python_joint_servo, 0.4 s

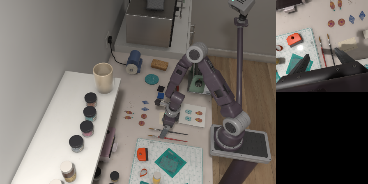R joints 40 46 24 128 85 -14 71, 403 -102 100, 18 0 -98, -1 -100 0, 92. Camera 428 708 1304, 9 -65 -76, -99 -16 2
arm.servo_j([0.695, 0.807, 0.426, 2.235, 1.477, -0.237, 1.238])
arm.gripper.move(0.092)

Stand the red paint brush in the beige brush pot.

arm.servo_j([0.694, 0.834, 0.438, 2.229, 1.419, -0.253, 1.297])
